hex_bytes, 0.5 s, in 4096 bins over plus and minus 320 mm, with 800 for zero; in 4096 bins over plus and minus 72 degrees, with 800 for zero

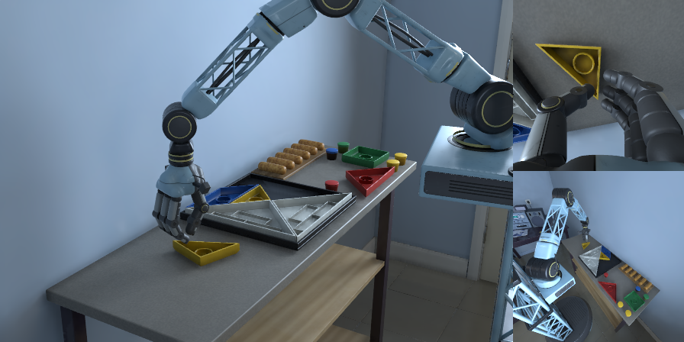R -178 727 1531, 0 100 0, -77 0 -64, 13, tips 0 -19 176, 30 17 178, 0 17 178, -30 16 178. Camera 805, 0 35 94, 100 0 0

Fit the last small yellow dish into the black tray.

7FE80088B800800800E748007FA8008008068008008057F880080E800
